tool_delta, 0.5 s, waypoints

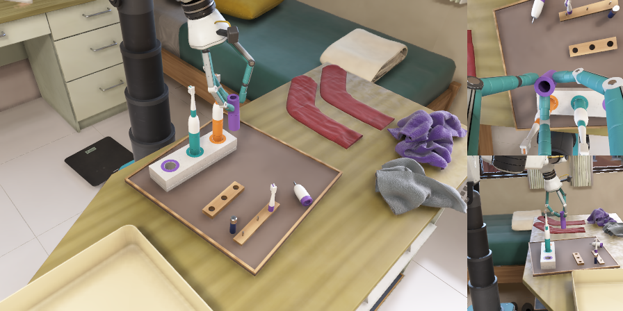R 18 471 699, 33 94 -3, -93 32 -18, 21, tips 0 -16 198, 16 9 199, -15 8 199. Camera 690, 3 67 74, 100 -4 0

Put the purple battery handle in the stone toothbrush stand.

R507612443493502510485t500511496i480490493m520492492
